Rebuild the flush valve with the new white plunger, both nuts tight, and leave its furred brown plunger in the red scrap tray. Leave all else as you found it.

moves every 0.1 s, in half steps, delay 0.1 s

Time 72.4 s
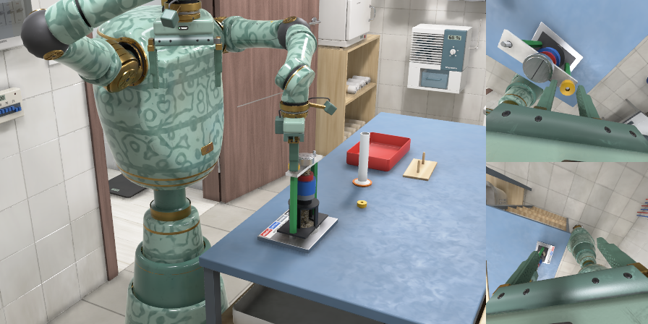C522 R469572535500600500400500496110e403545536 L528635583501600500479500402038e531567654

L498500501500616500500
L498498501500616500500
L500500500502618499500e500520500
L500500500502618499500
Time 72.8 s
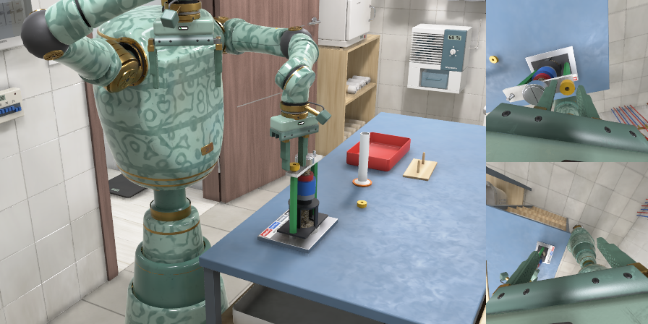C522 R469572535500600500400500496110e403545536 L527635583500600500411500454038e533574655

L500500500500616500500
L501498502500616500500
L499500503500618500500
L498500501500618500500
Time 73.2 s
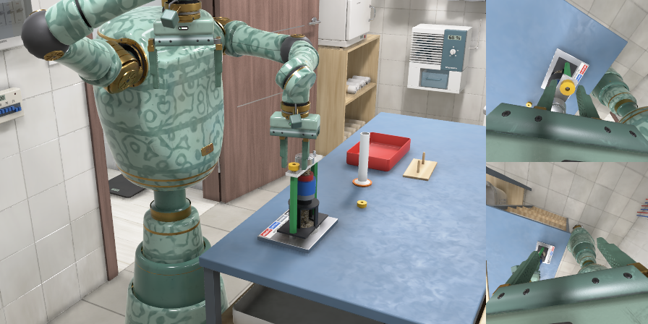C522 R469572535500600500400500496110e403545536 L528635583500600500408500539038e533579655

L500500500500618500500
L500500500500618500500
L500500500500618500500
L498500501499618498500
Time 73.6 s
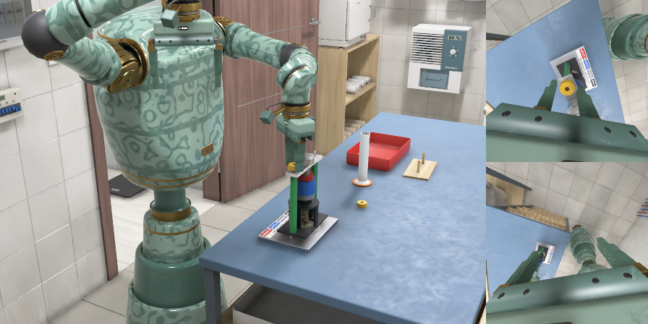C522 R469572535500600500400500496110e403545536 L528635583500600500472500596038e533584655

L498500501499616498500
L498500501500616500500
L501498502500618500500
L501500502500618500500
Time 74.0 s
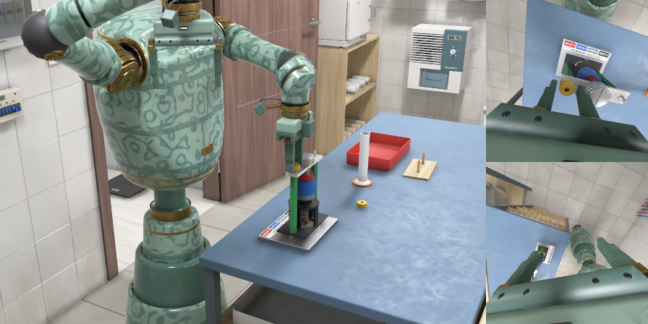C522 R469572535500600500400500496110e403545536 L528635583500600500556500583038e531589654

L500500500500618500500
L500500500500618500500
L498500501500618500500
L500498500499616498500
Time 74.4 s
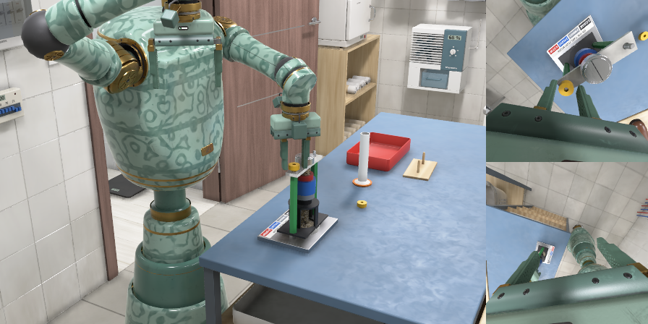C522 R469572535500600500400500496110e403545536 L528635583501600500600499508038e529594653

L500498500500608500500
L501500502500570500500
hold
hold
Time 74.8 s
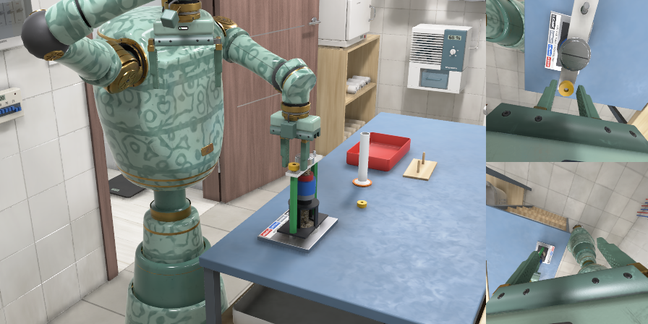C522 R469572535500600500400500496110e403545536 L528635583501600500585499447038e527597653

L498498501
L498498501500492500462
L498498501500454500500
L500500500500412500500
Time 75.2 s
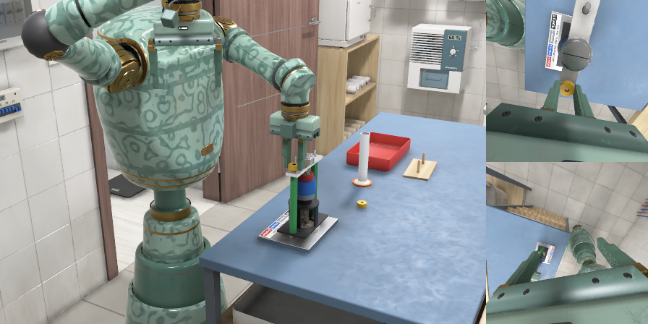C522 R469572535500600500400500496110e403545536 L528635583501600500588499453025e528597653

L500498500500392500500
L502498499500388500500
L502498499500388500500
L502498499500388500500
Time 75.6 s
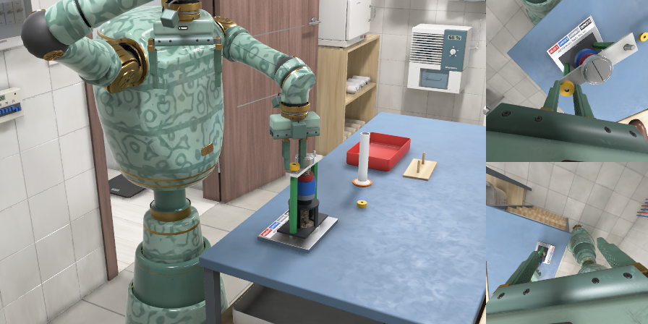C522 R469572535500600500400500496110e403545536 L528635583501600500595499530025e529593653

L503498501500388500500
L503498501500388500500
L503498501500388500500
L503498501499388498500
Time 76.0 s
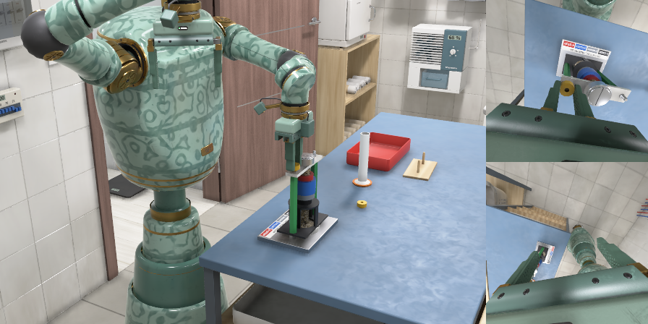C522 R469572535500600500400500496110e403545536 L527635583501600500541500591025e531589654

L503498501499388498500
L503498501500388500500
L503498501500388500500
L503498501499388498500
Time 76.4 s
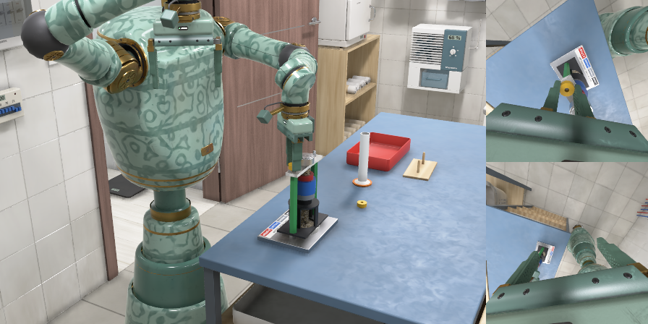C522 R469572535500600500400500496110e403545536 L527635583500600500460500591025e532585654

L503498503499388498500
L501498504499388498500
L501498504499390498500
L501498504499390498500
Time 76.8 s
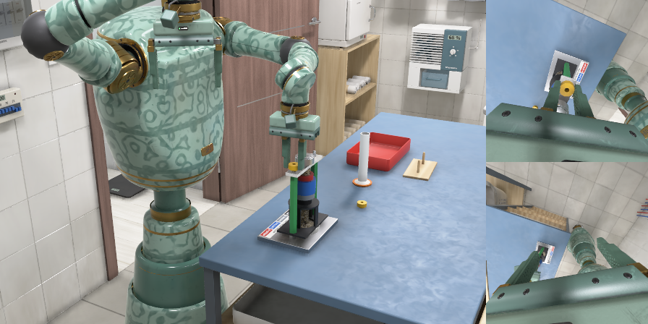C522 R469572535500600500400500496110e403545536 L527635583500600500405500531025e533580654

R499498503 L501498504499388498500
L501498504499388498500
L499498504499388498500e497466499
L499498504499388498500
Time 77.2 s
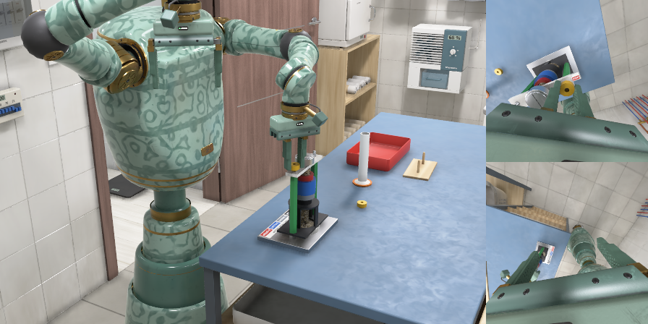C522 R469572535500600500400500496110e403545536 L528635583500600500413500450025e533575654

L499498503499390498500
L499498503500390500500
L499498503500388500500
L499498503500388500500
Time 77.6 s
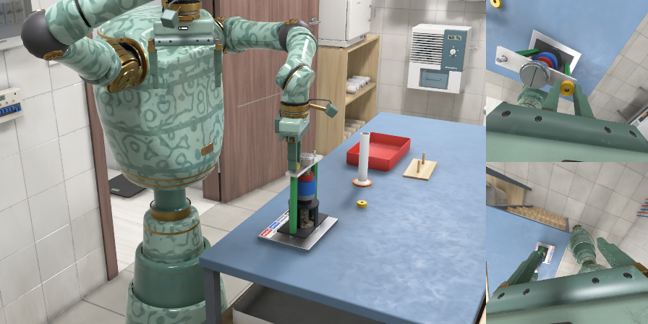C522 R469572535500600500400500496110e403545536 L528635583501600500479500402025e532569654

L498498501500388500500
L498498501498396501500e488468495
L499494503498436501500
L498492501500478500500
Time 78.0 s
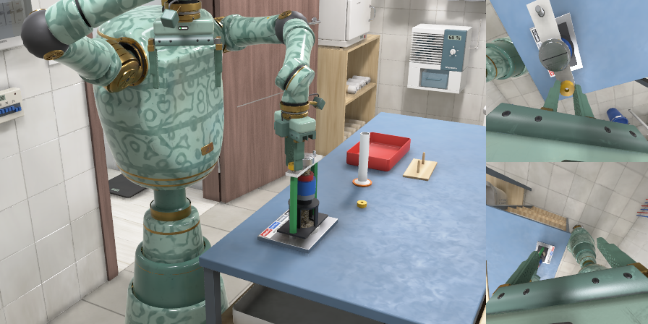C522 R469572535500600500400500496110e403545536 L528634583501600500554499416025e529563653

hold
hold
hold
L499472503
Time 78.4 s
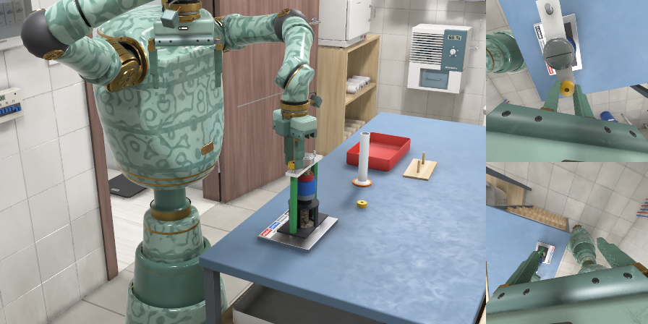C522 R469572535500600500400500496110e403545536 L527634583501600500557500418025e529561653

L499448503
L499444503
L501452504500502500500
L504466513500504500500
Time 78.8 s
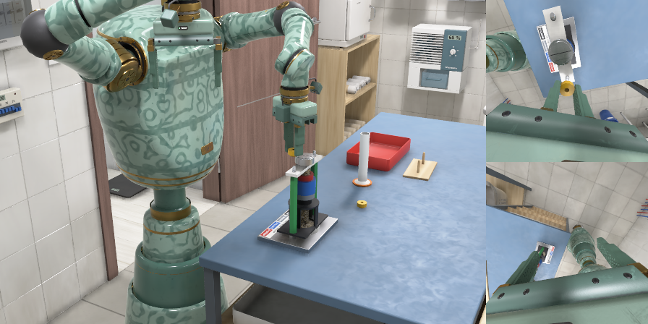C522 R469572535500600500400500496110e403545536 L527624583501600500557500418025e529557654

L507480529
L512492551500504500500
L516496569500506500500
L522500589503506501500
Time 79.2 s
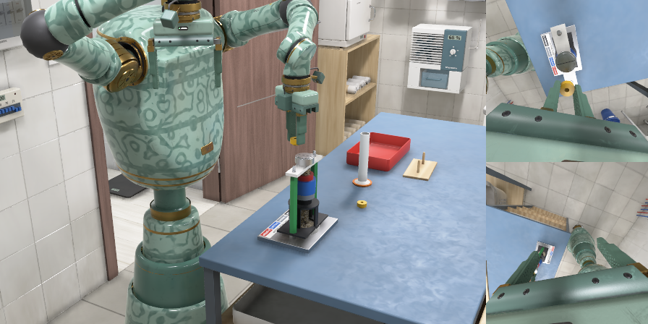C522 R469572535500600500400500496110e403545536 L529621591501600499554499416025e533552660

L528500609503508501500
L529504617503508501500
L530512619502510499500
L528530613502510499500
